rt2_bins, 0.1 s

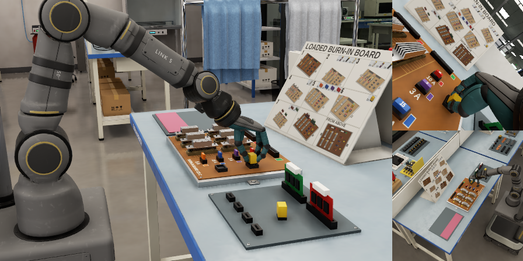R 514 47 839, 10 1 -100, 100 -1 10, 9, tips 13 26 104, 18 48 105, 2 49 104. Base. Camera 143 -912 1185, 23 94 -26, 97 -25 -3

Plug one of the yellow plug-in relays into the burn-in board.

0 128 128 129 128 128 128 255 126 113 136 128 138 134 127 134 130 128 128 128
